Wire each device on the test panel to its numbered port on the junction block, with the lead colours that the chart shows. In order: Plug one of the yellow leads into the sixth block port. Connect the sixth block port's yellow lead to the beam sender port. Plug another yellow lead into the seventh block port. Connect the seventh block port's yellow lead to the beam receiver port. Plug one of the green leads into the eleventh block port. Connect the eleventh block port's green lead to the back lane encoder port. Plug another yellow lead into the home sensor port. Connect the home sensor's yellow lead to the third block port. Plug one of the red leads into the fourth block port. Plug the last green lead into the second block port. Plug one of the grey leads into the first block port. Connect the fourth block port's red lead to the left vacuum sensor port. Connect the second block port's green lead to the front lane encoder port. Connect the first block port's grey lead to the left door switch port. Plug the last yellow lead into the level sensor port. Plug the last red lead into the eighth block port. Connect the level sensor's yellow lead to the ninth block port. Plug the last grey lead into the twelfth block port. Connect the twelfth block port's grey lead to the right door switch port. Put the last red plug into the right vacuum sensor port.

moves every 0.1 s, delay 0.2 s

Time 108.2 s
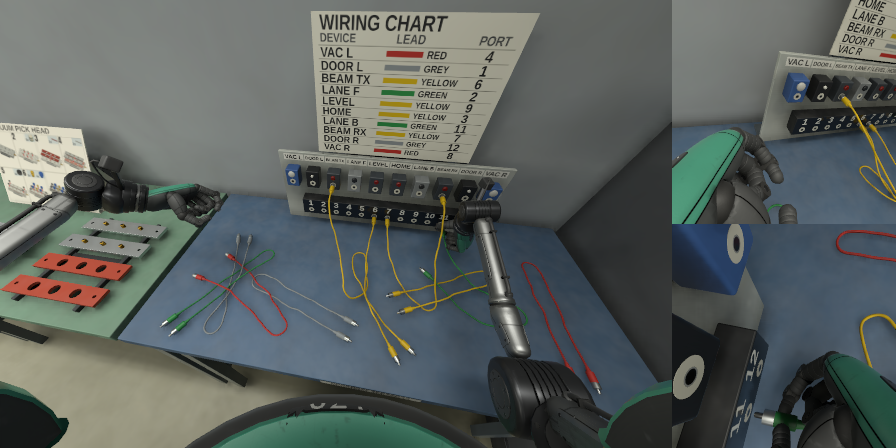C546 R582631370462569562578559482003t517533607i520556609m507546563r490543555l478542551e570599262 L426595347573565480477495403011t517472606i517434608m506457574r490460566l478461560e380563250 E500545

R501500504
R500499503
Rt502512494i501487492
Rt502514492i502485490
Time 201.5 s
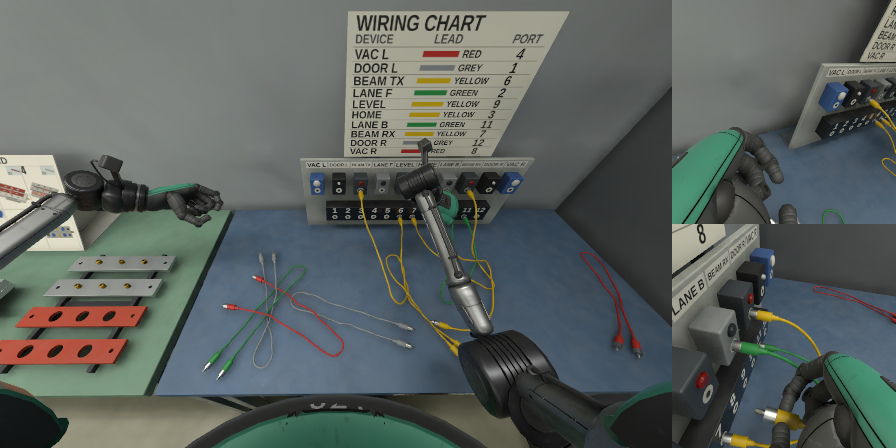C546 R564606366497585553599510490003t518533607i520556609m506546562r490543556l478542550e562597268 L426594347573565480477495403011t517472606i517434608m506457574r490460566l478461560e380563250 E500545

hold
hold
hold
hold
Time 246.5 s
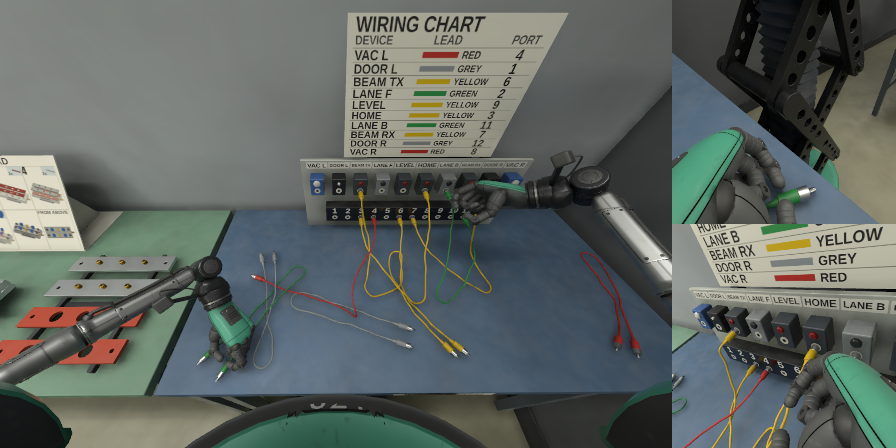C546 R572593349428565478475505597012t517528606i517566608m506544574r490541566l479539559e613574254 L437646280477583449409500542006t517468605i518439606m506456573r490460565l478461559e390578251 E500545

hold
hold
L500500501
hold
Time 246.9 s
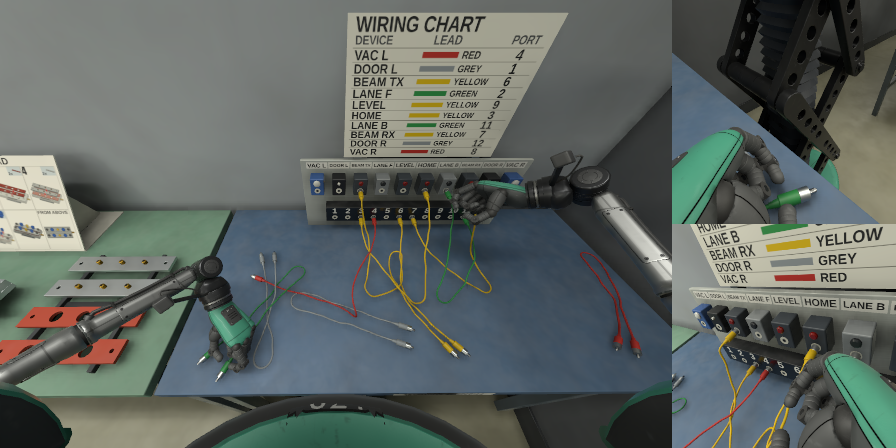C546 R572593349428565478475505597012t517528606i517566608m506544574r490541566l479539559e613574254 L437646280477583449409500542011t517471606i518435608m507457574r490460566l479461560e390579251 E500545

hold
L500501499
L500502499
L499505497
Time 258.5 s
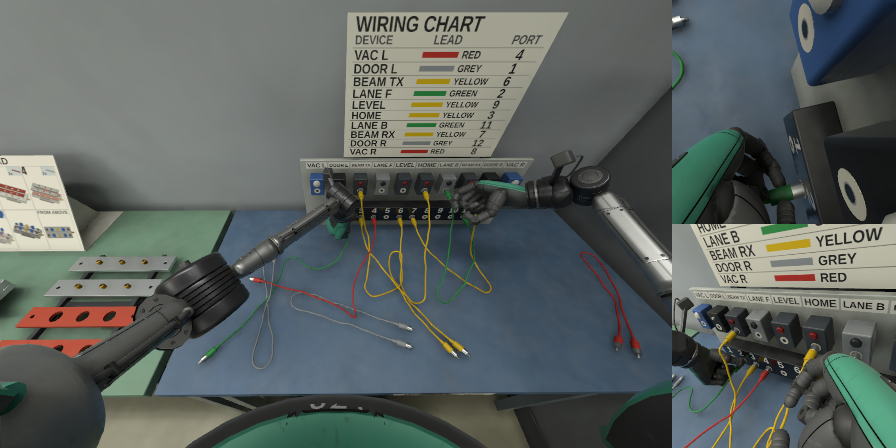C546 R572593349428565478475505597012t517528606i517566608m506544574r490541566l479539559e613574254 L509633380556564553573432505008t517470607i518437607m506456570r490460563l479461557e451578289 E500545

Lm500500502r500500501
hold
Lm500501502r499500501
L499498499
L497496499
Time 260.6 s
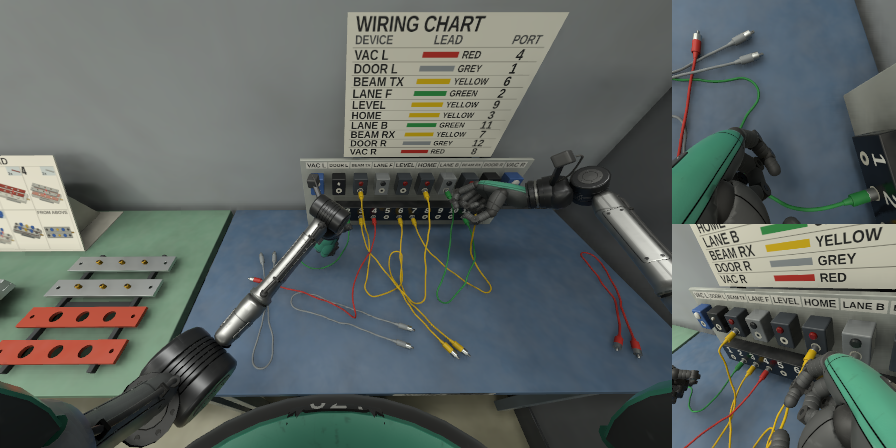C546 R572593349428565478475505597012t517528606i517566608m506544574r490541566l479539559e613574254 L500622350550567555578437506034t515487612i515418614m506456575r491460566l479461560e445599264 E500545

L496484458500496510500i500498503
L491476479500496512500t499500501i500498501e512501496
L485471497500496513500t501500500e536502488
L472483507499495515500e534503484
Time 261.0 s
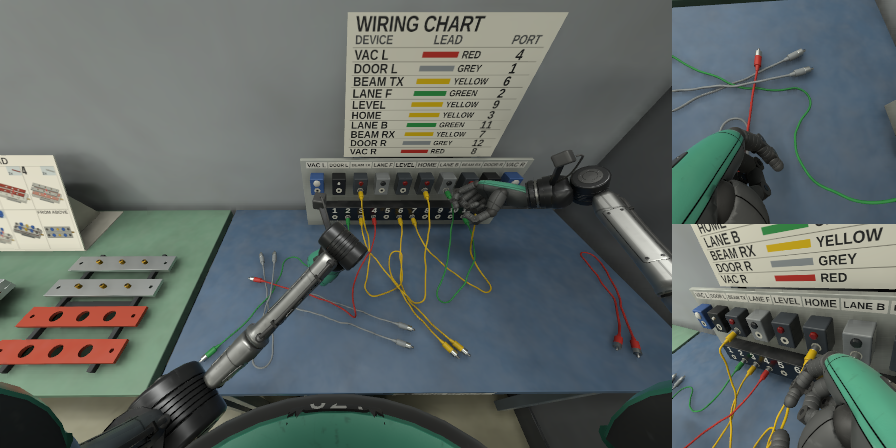C546 R572593349428565478475505597012t517528606i517566608m506544574r490541566l479539559e613574254 L497616333537573557586449510045t513494621i515412623m506456575r491460566l479461560e446603257 E500545

L458503510498494517500t501501500e508502491
L449516513499494518500
L445521515499493518500
L445523516498493518500
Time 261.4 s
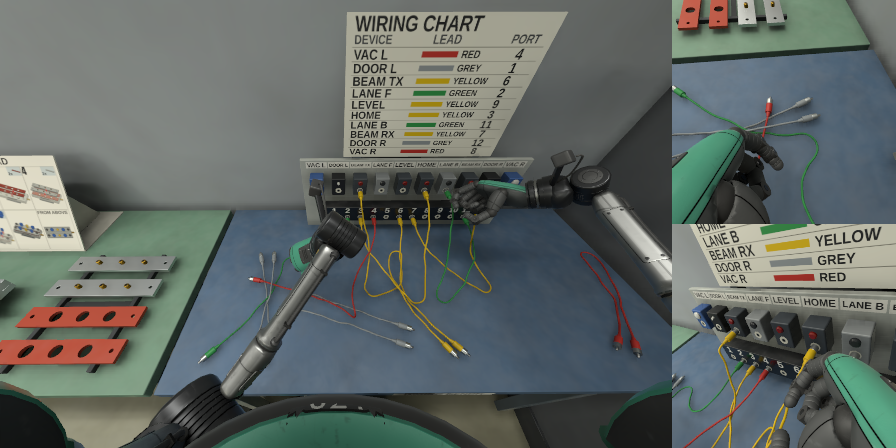C546 R572593349428565478475505597012t517528606i517566608m506544574r490541566l479539559e612574254 L481615337516580557594470517046t514495621i515412622m506456575r491460566l479461560e450604253 E500545

L446522516498493517500
L454523514498495515500e479498507
L463526511498496512500e483498506
L477529509499497507500
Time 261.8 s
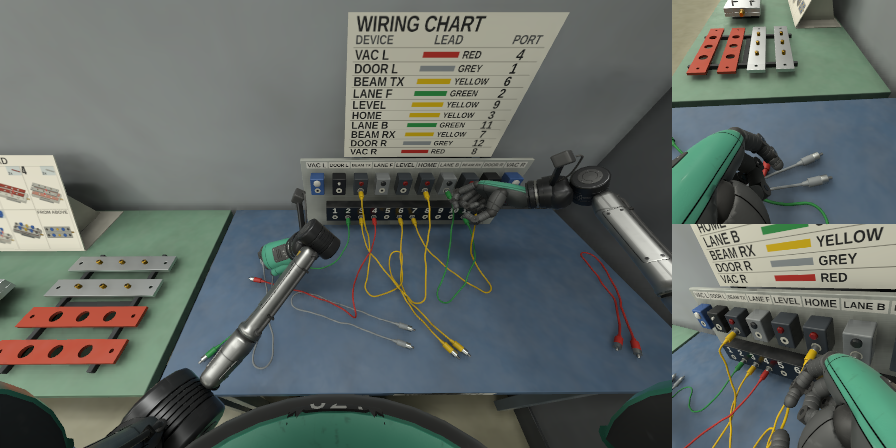C546 R572593349428565478475505597012t517528606i517566608m506544574r490541566l479539559e613574253 L458625343491583555596493526046t514495622i515412622m506456575r491460566l479461560e442603255 E500545

L490531508
L498523504
L500510501
L500501500500500500500
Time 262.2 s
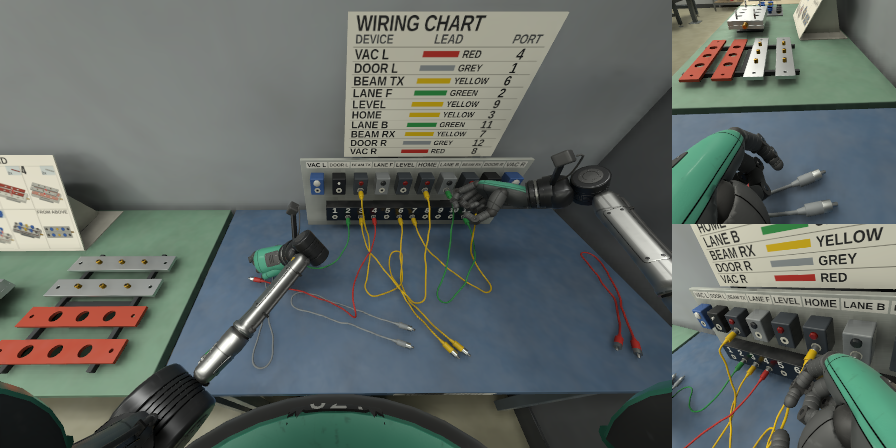C546 R572593349428565478475505597012t517528606i517566608m506544574r490541566l479539559e613574253 L451636346484583554596500529046t514495622i515412622m506456575r491460566l479461560e441603256 E500545

hold
Lt500499499i500502498
L500501501499501500500t501494493i500507489
L499503503499502500500t502487485i501511485
L499504505499502500500i501510489
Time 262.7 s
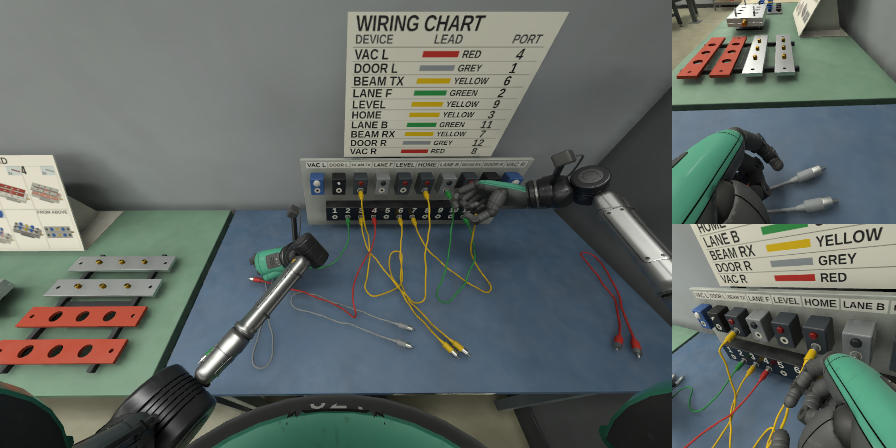C546 R572593349428565478475505597012t517528606i517566608m506544574r490541566l479539559e613574254 L451637346484583553596500528041t515492619i515416619m506456575r491460566l479461560e441603256 E500545

L499504505499502499500t501491492i501510496
L499504504498502499500t501492498i501510500
L498504504498502500500t501491500i501505500
L498504505499502500500t500495500
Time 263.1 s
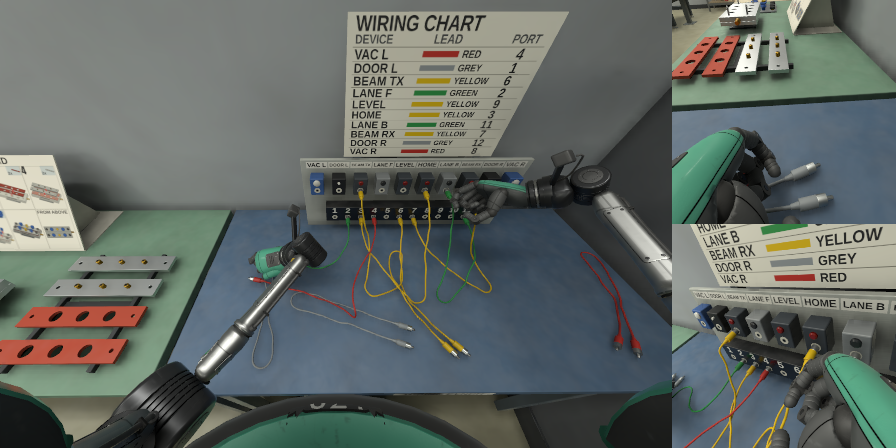C546 R572593349428565478475505597012t517528606i517566608m506544574r490541566l479539559e613574254 L451639348486584552597500526020t517479606i517430608m506456575r491460566l479461560e440603257 E500545

L499504505499502500500t500499498i501505497m500500498r500500498l500499498
L499504505498503499500t499504500i500503500m500500499r499500500l501500500
L499504505t500499500
L498504505499502500500t500498500i500502500r499500500l500500501
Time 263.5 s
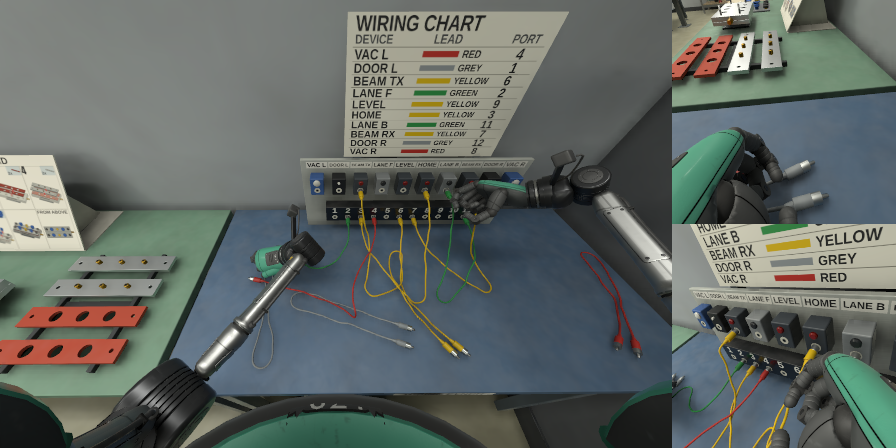C546 R572593349428565478475505597012t517528606i517566608m506544574r490541566l479539559e613574254 L451641350488585551597500522014t517475606i518435607m506456573r490460565l479461559e440602258 E500545

L499504504499502500500t501489497i502509496m500500498r500500497l500500498
L499504504498502500500t501498500i500499500m500500501r501500500l500500499
L498504505498502500500t500501501l500500501
L498504505499503499500l500500501
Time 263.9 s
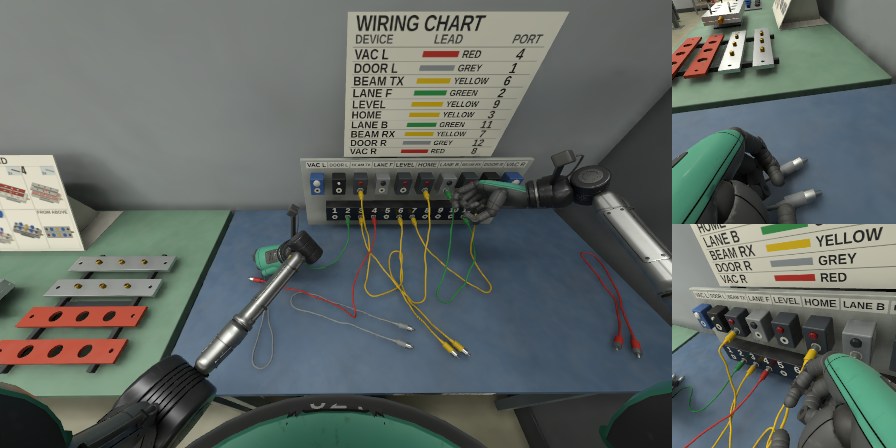C546 R572593349428565478475505597012t517528606i517566608m506544574r490541566l479539559e613574254 L450643352490586549598500520005t517468605i519440606m506456573r490460565l479461558e440602259 E500545

L498504505499503499500
L499504504499502500500
L499505504499501500500
L500507503499501500500
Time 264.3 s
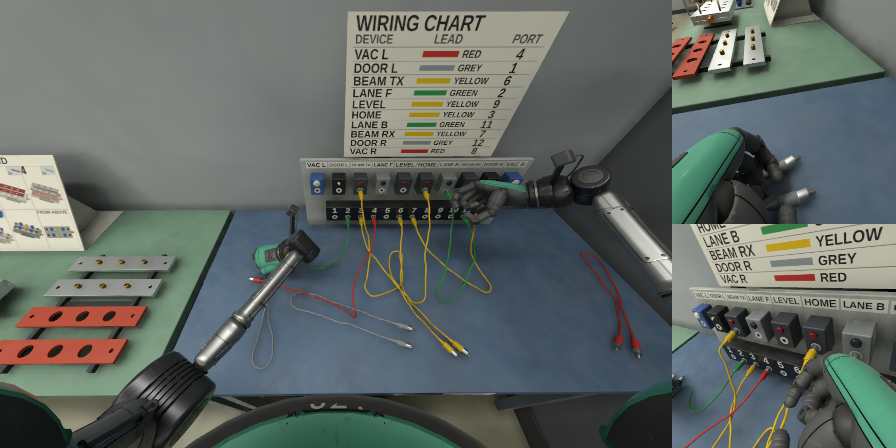C546 R572593349428565478475505597012t517528606i517566608m506544574r490541566l479539559e613574254 L449645354492587548599500516011t517472606i518434608m506456574r491460566l479461560e440601260 E500545

L500509502499501500500
L500510501
L499511500
L499510499
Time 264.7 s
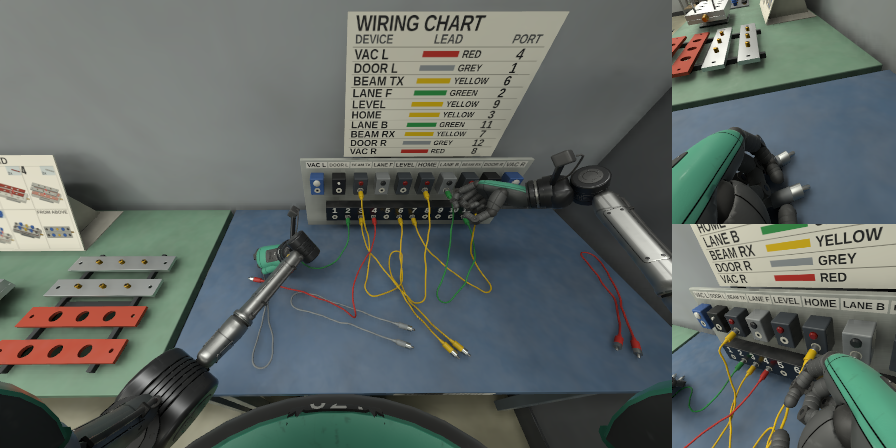C546 R572593349428565478475505597012t517528606i517566608m506544574r490541566l479539559e613574254 L449648355492588547599500515011t517472606i518435607m506456574r491460566l479461560e440601261 E500545

L498508499t500499500i499500501
Lt500495500i500504500
L499503500i500505500
Lt500495500i501505500
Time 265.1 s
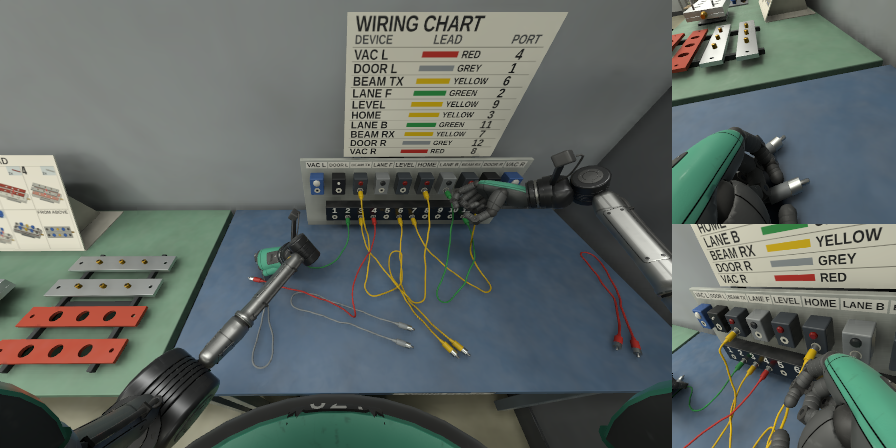C546 R572593349428565478475505597012t517528606i517566608m506544574r490541566l479539559e613574254 L449650355493588547599500515010t518471606i518436608m506456574r491460566l479461560e441601261 E500545

Li501505500
Li500499500
Lt499497500
Lt499500499i500503499
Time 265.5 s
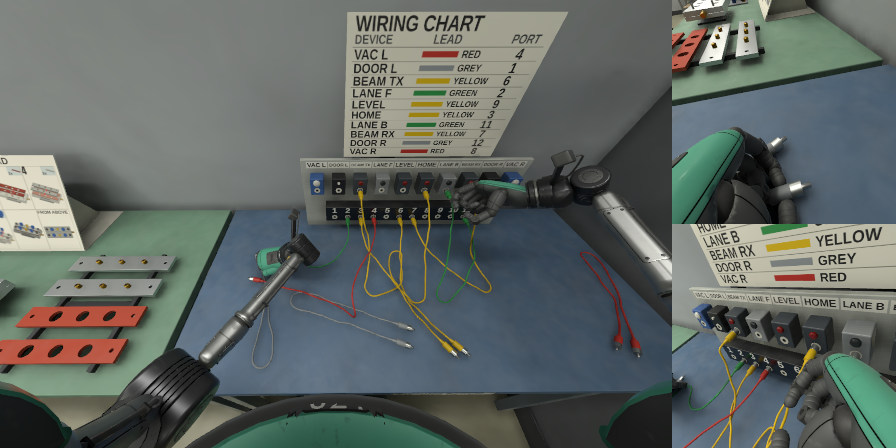C546 R572593349428565478475505597012t517528606i517566608m506544574r490541566l479539559e613574254 L449650355493588547599500515004t518468607i518440608m506456574r491460566l479461560e441601261 E500545

Lt500493496i502510496m500500498r499500498l500500498
L499500500t501486492i503516492m500500497r499500497l501500497
L499495500t501483490i503517490m500500497r500500497
L499487500t502483491m500500497r500500497l501499497e494499501
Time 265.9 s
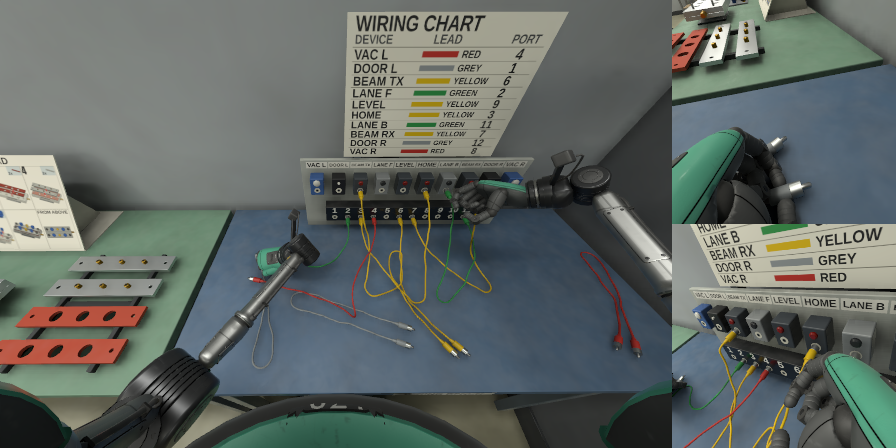C546 R572593349428565478475505597012t517528606i517566608m506544574r490541566l479539559e613574254 L449650355493588547599500515002t518466605i519443607m507456572r490460564l479461558e441601261 E500545

L500480500t501486493i502513493m500500497r500500497e493498502
L500474500t501491496i501510496m500500497r500500497l500500498
L500471500t501493497i501508497m500500497r500500497l500500498
L500479500i501509496m500500497l500499498
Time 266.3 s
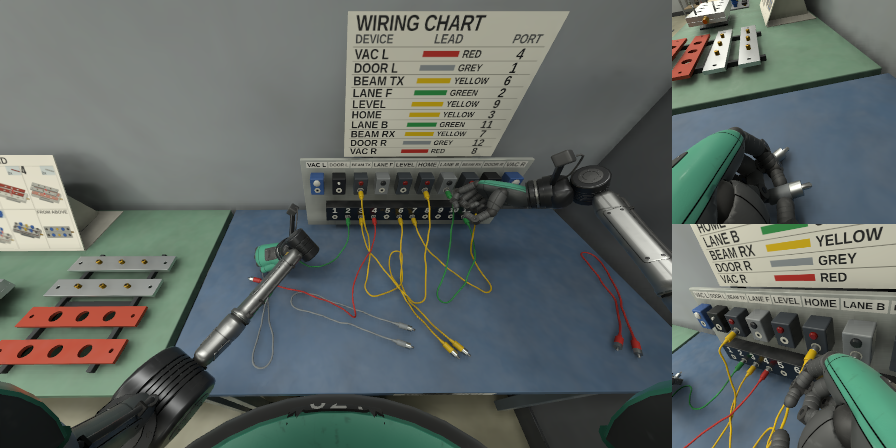C546 R572593349428565478475505597012t517528606i517566608m506544574r490541566l479539559e613574254 L449643355493588547599500515001t518466606i519443607m507456568r490460561l479460555e439601261 E500545

Lt501492496i502509495m500500497r500499497l500499498
Li501508495m500500497l500499498
Lm500499498
Lr500499499l500499499
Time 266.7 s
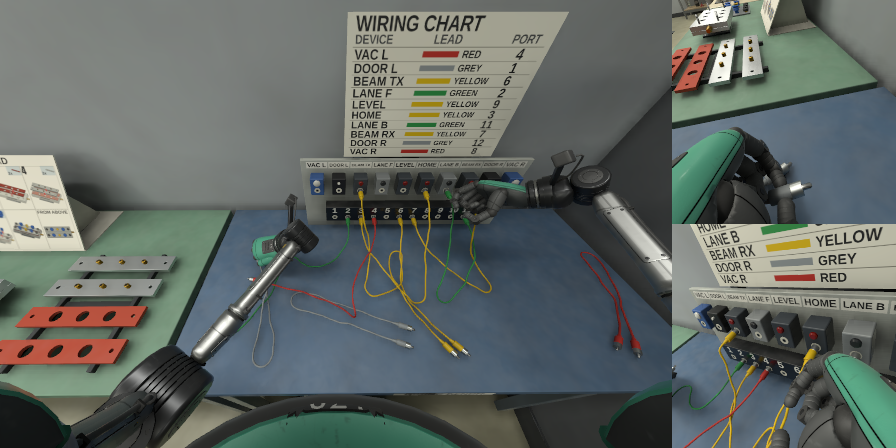C546 R572593349428565478475505597012t517528606i517566608m506544574r490541566l479539559e613574254 L449637355493588547599500515002t518466606i519443608m507456564r490459557l478459552e438600262 E500545

hold
hold
Lr499498499
L503495495503501498500
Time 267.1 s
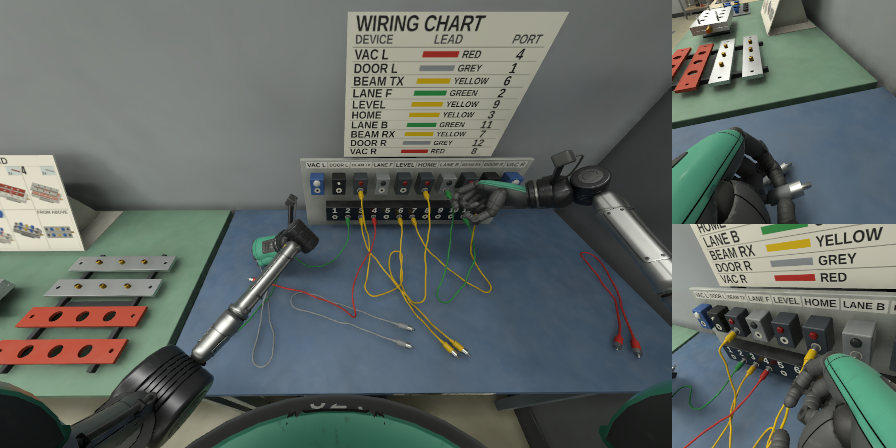C546 R572593349428565478475505597012t517528606i517566608m506544574r490541566l479539559e613574254 L449637355493588547599500515002t518466606i518443608m507455563r490458556l478458551e438600262 E500545

L511486483510501493500
L520479473512501488500
L527479468508502486500i502509496
L531481468501502484500t501490495i502511495
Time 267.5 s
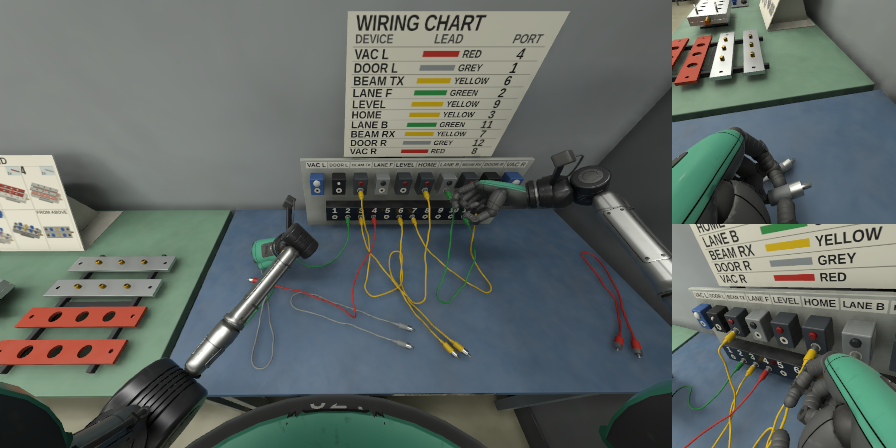C546 R572593349428565478475505597012t517528606i517566608m506544574r490541566l479539559e613574253 L454632349501583556599490513002t518466606i518443608m507455563r490457556l478458551e436603254 E500545

L534484469496502483500t501488494i503512493e510505484
L537485472493502483500t501486492i503514491e515503489
L540486475493502483500t501484491i503515490e521503492
L543487481495501482500t502483490i504516489e526502493
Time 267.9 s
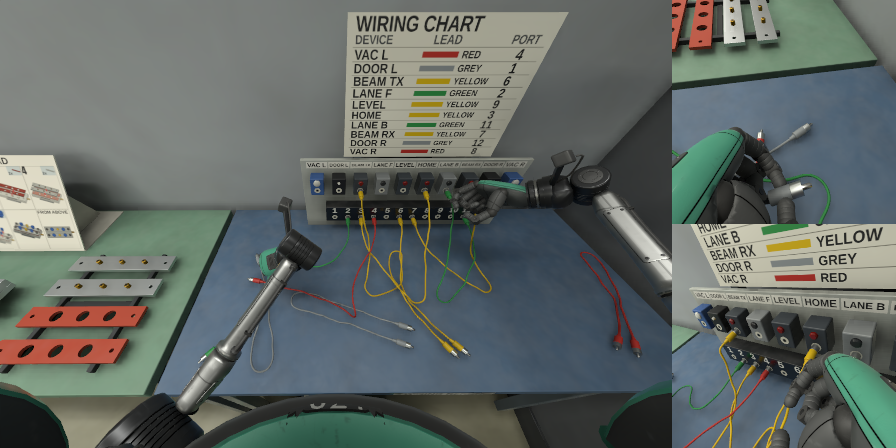C546 R572593349428565478475505597012t517528606i517566608m506544574r490541566l479539559e613574254 L469625337522581554594468511002t518466606i518443608m507455563r490457556l478458551e440606246 E500545

L546489487497501483500e526501496
L547492493498501483500t502485492i503515491e517498503
L545499498499501483500t501489495i502511494m500499499e505498508
L536509506500501484500t501492497i501508496l500500499e500498508
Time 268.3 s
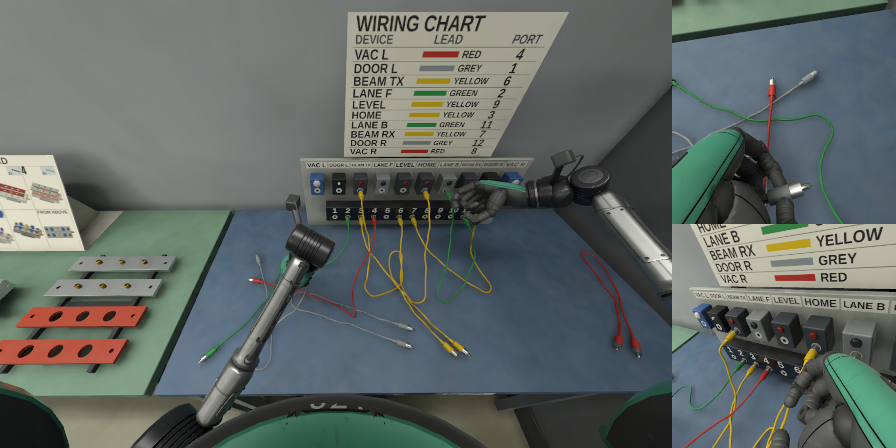C546 R572593349428565478475505597012t517528606i517566608m506544574r490541566l479539559e613574254 L488621331542576550583446512001t517465605i519443607m507455563r490457556l478458551e449606245 E500545

L524519518500501487500t501490495i502510494e502498508
L513519531500501491500t502488494i503512493e500495518
L505511543t502486492i503514491l501500500e497490534
L500504549500500499500t502483491i503516490m500501501e500486541
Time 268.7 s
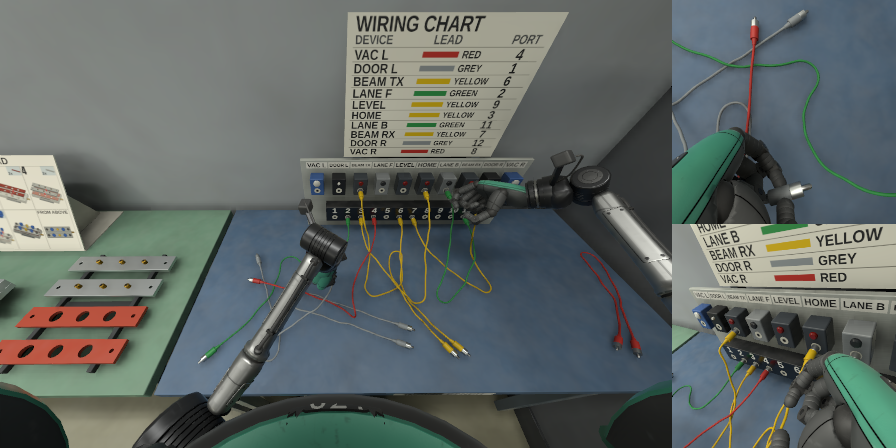C546 R572593349428565478475505597012t517528606i517566608m506544574r490541566l479539559e613574254 L500626337556567549572432511002t517466606i518443608m507454562r490457556l478458550e450605250 E500545

L499502550t503482490i504518489e498482543
L499505545e498482538
L498508539t503482490e500483530
L498511533e499484526
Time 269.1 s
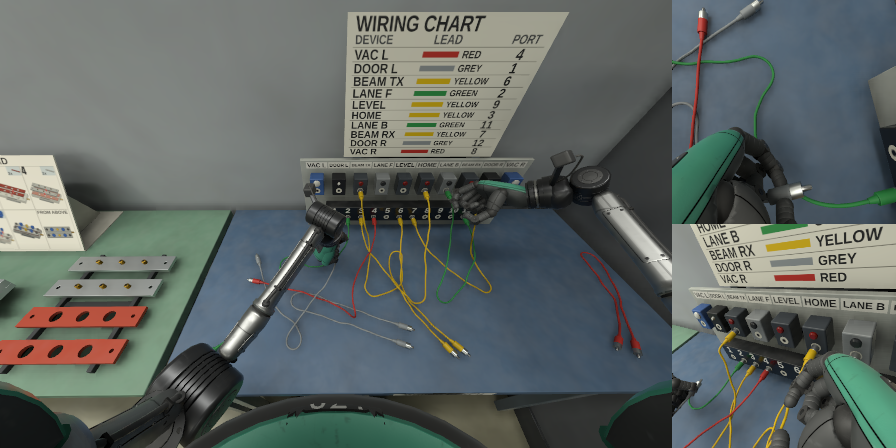C546 R572593349428565478475505597012t517528606i517566608m506544574r490541566l479539559e613574253 L501628357556567549571431512001t517465606i519443608m507455563r490457556l478458550e449598266 E500545

L498511530e499484524
L498511523
L498506513
hold
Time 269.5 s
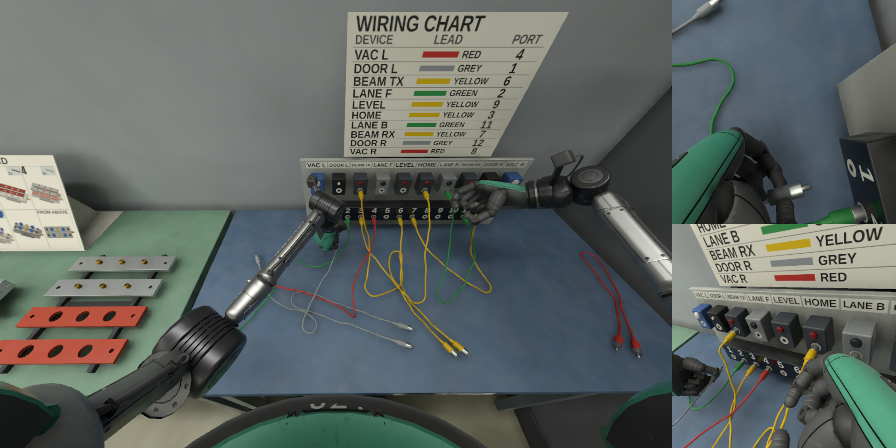C546 R572593349428565478475505597012t517528606i517566608m506544574r490541566l479539559e613574254 L501633369556566549571431512001t517465606i519443608m507455563r490457556l478458550e450592276 E500545

Lt502483491i503517490
Lt502487494i503513493m500499499
Lt501492496i501509495r500500499
Lt502491496
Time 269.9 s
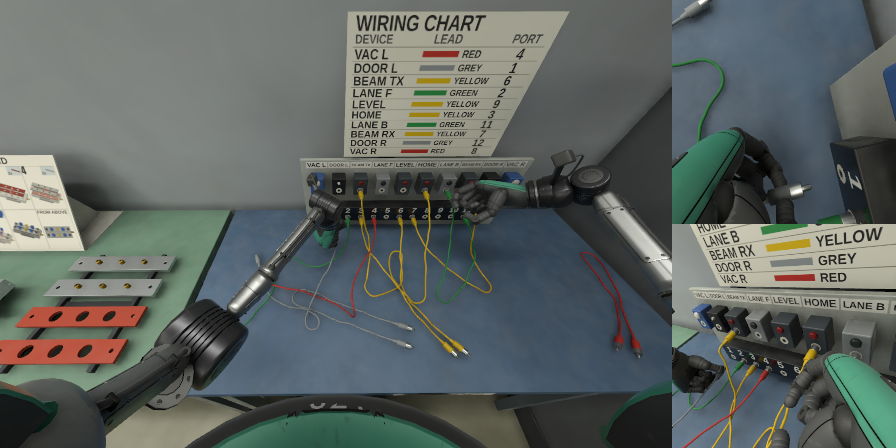C546 R572593349428565478475505597012t517528606i517566608m506544574r490541566l479539559e613574254 L500633370556566549571431511001t517466606i518443608m507455563r490457556l478458550e450591276 E500545

hold
Li502510495
hold
hold
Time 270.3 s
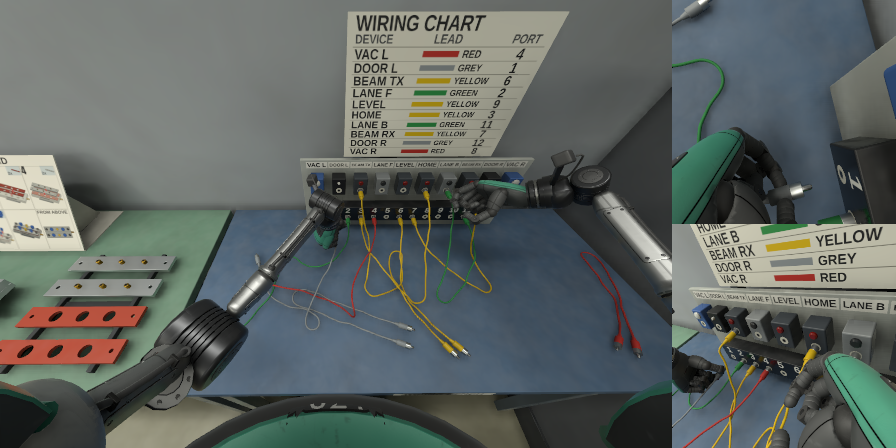C546 R572593349428565478475505597012t517528606i517566608m506544574r490541566l479539559e613574253 L500633370556566549571431511002t517466606i518443608m507454562r490457555l478458550e450591276 E500545

hold
hold
hold
hold
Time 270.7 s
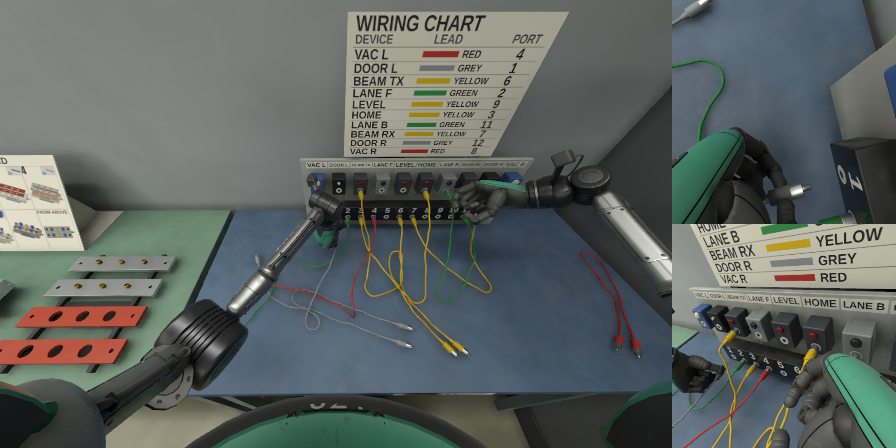C546 R572593349428565478475505597012t517528606i517566608m506544574r490541566l479539559e613574254 L500633370556566549571431511002t517466606i518443608m507454562r490457555l478458550e450591276 E500545

hold
hold
hold
hold
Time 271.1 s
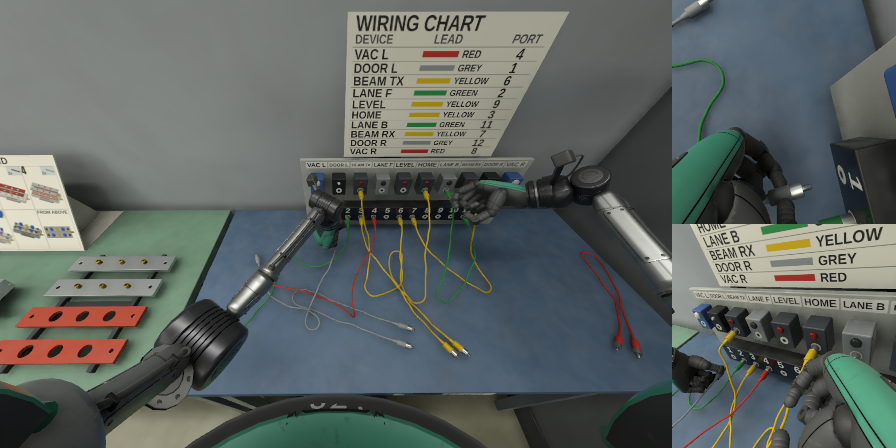C546 R572593349428565478475505597012t517528606i517566608m506544574r490541566l479539559e613574254 L500633370556566549571431511002t517466606i518443608m507454562r490457555l478458550e450591276 E500545

hold
hold
hold
hold
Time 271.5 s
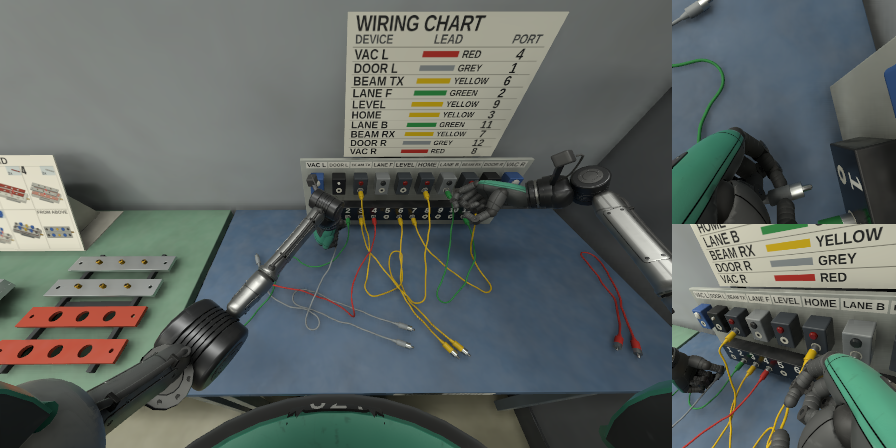C546 R572593349428565478475505597012t517528606i517566608m506544574r490541566l479539559e613574254 L500633370556566549571431511002t517466606i518443608m507454562r490457555l478458550e450591276 E500545

hold
hold
hold
hold
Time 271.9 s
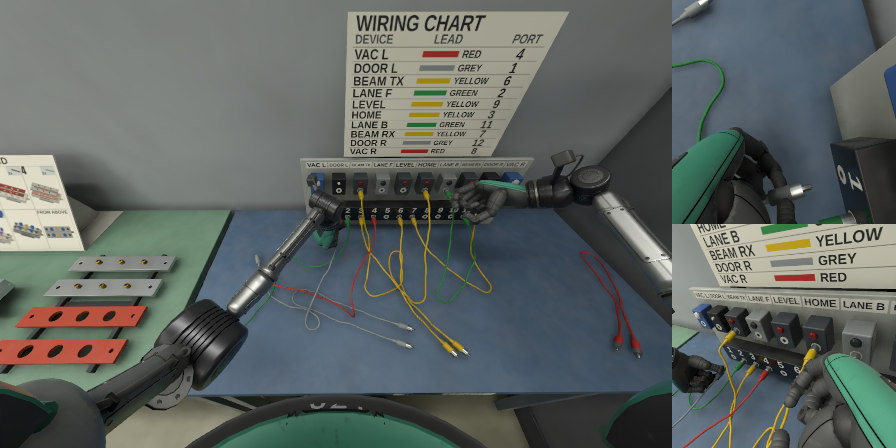C546 R572593349428565478475505597012t517528606i517566608m506544574r490541566l479539559e613574254 L500633370556566549571431511002t517466606i518443608m507454562r490457555l478458550e450591276 E500545

hold
hold
hold
hold
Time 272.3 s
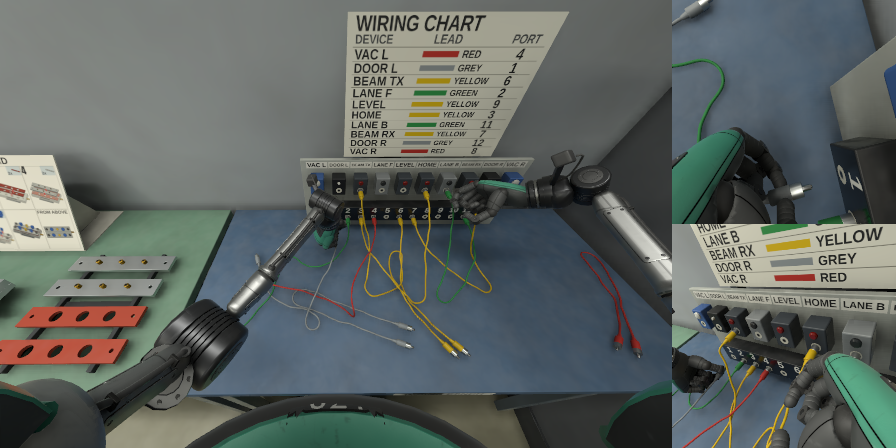C546 R572593349428565478475505597012t517528606i517566608m506544574r490541566l479539559e613574254 L500633370556566549571431511002t517466606i518443608m507454562r490457555l478458550e450591276 E500545

hold
hold
hold
hold
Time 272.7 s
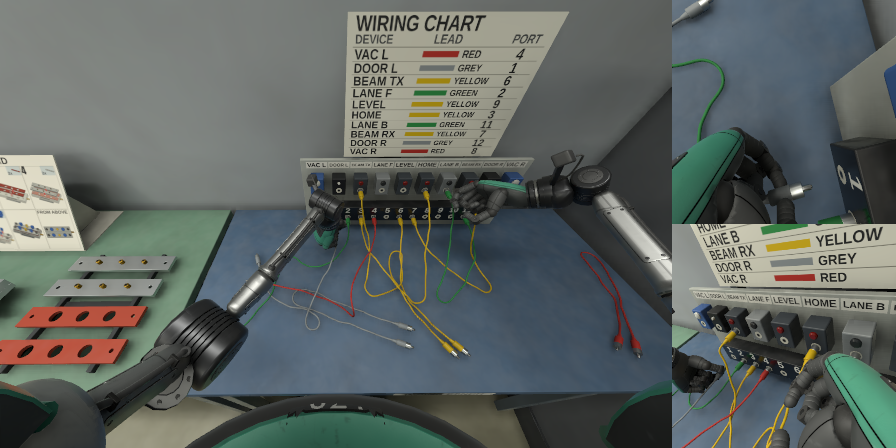C546 R572593349428565478475505597012t517528606i517566608m506544574r490541566l479539559e613574254 L500633370556566549571431511002t517466606i518443608m507454562r490457555l478458550e450591276 E500545

hold
hold
hold
hold
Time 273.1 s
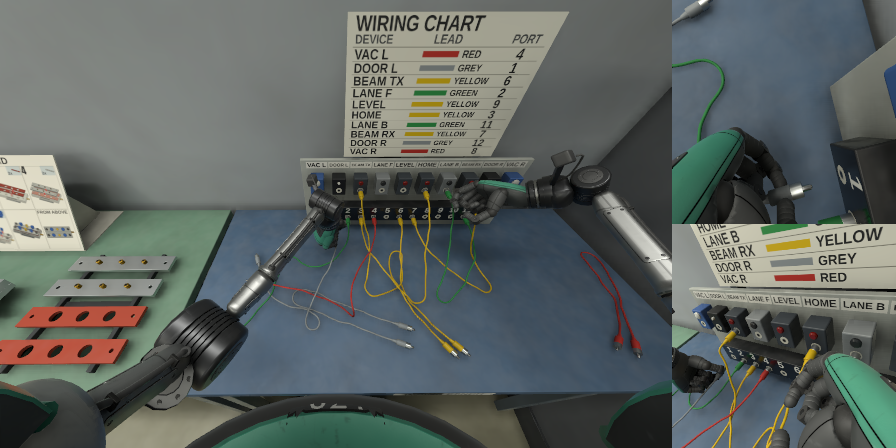C546 R572593349428565478475505597012t517528606i517566608m506544574r490541566l479539559e613574254 L500633370556566549571431511002t517466606i518443608m507454562r490457555l478458550e450591276 E500545

hold
hold
hold
hold
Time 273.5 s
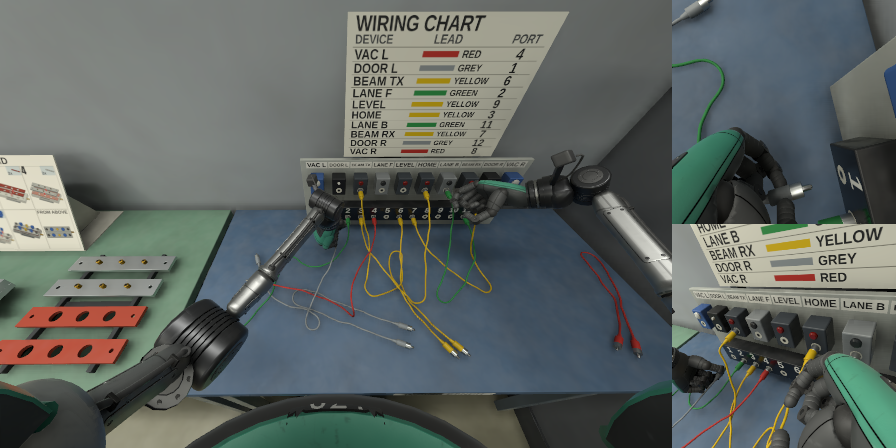C546 R572593349428565478475505597012t517528606i517566608m506544574r490541566l479539559e613574254 L500633370556566549571431511002t517466606i518443608m507454562r490457555l478458550e450591276 E500545

hold
hold
hold
hold
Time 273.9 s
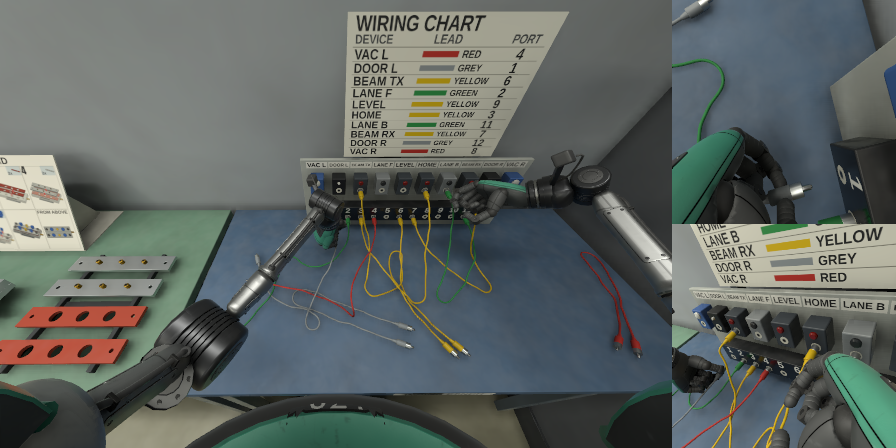C546 R572593349428565478475505597012t517528606i517566608m506544574r490541566l479539559e613574254 L500633370556566549571431511002t517466606i518443608m507454562r490457555l478458550e450591276 E500545

hold
hold
L499500508500498500500e499493508
L498501516501497500500e499488514
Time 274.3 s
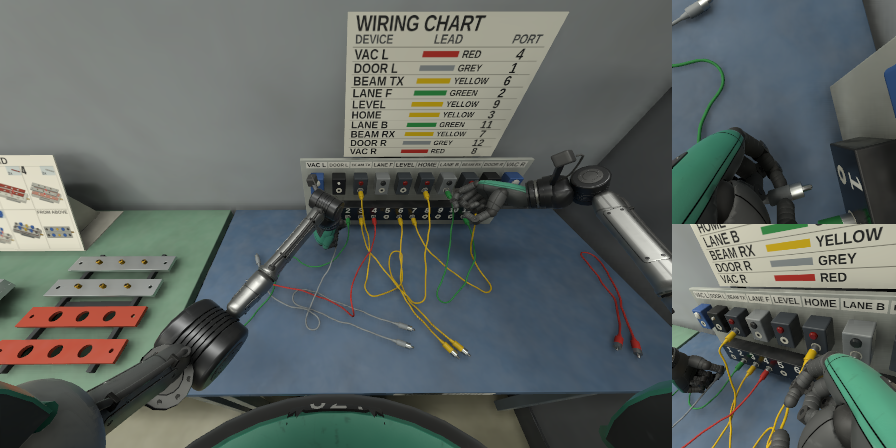C546 R572593349428565478475505597012t517528606i517566608m506544574r490541566l479539559e613574254 L500633370556566549571431511002t517466606i518443608m507454562r490457555l478458550e450591276 E500545

L498500517501497500500t501490495i502511494m500501501r500500501l500500501e501488514
L499501512t502488494i503512493e503491509
L500500509t501489495e502493507
L500499507t501491496i501510495r500500499e500493507
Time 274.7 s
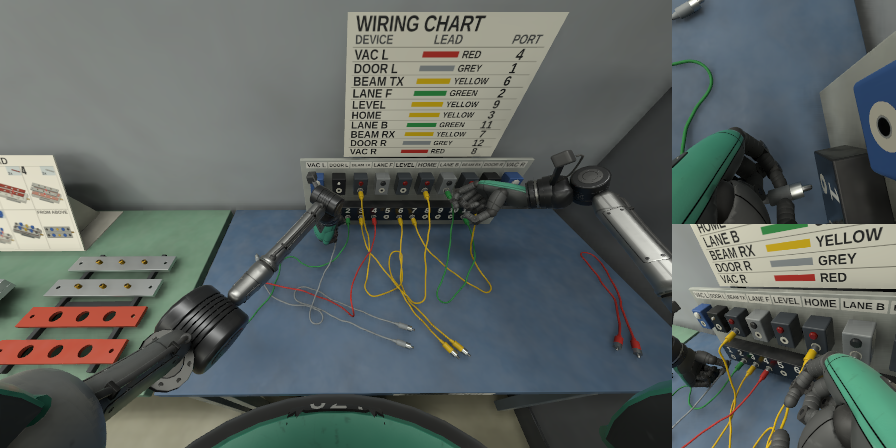C546 R572593349428565478475505597012t517528606i517566608m506544574r490541566l479539559e613574253 L499634376554566552571431514002t517466606i519443608m507455563r490457556l478458551e451587281 E500545

L500499505i498509495r500500499e498494507
L500499504e498494506
L499500503t503490495i502510494
Lt503488494i502512493
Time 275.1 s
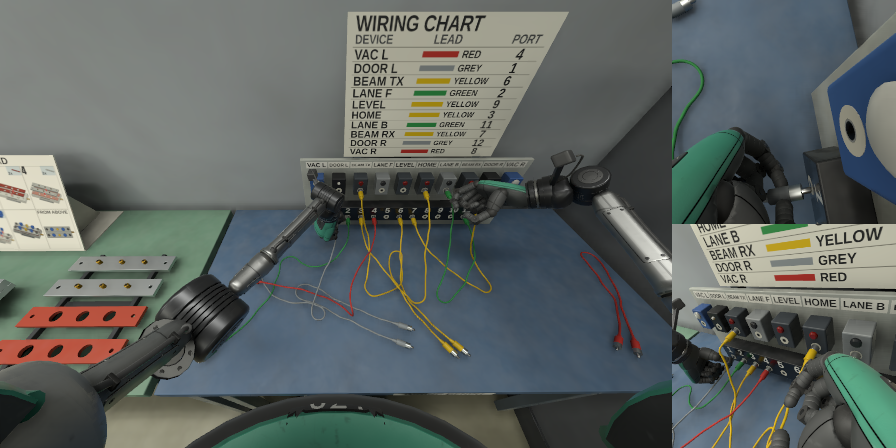C546 R572593349428565478475505597012t517528606i517566608m506544574r490541566l479539559e613574254 L500634379554566552571431514002t515466606i519443609m507455563r490457556l478458551e450585284 E500545

Lt504486493i502514491
Lt504485492i501515490
Lt504483491i502517489
Lt505482490i504518488
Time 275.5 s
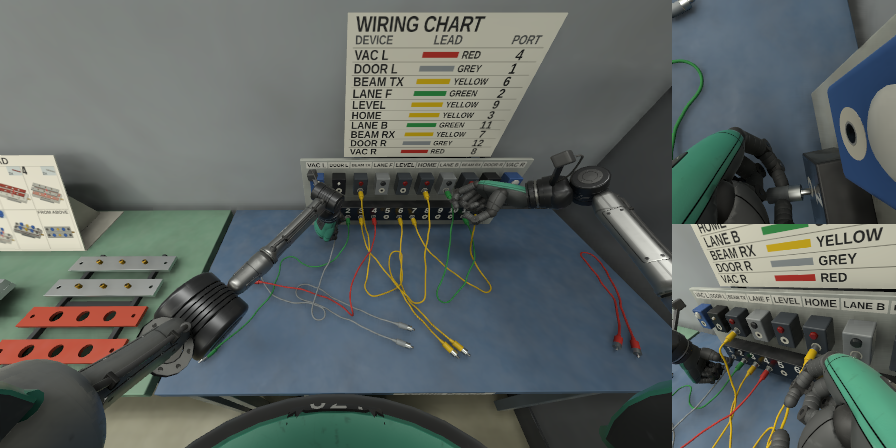C546 R572593349428565478475505597012t517528606i517566608m506544574r490541566l479539559e613574254 L500634379554566552571431513001t515465606i518443608m507455563r490457556l478458551e450584284 E500545

hold
L499499499
L499499496
L500500493
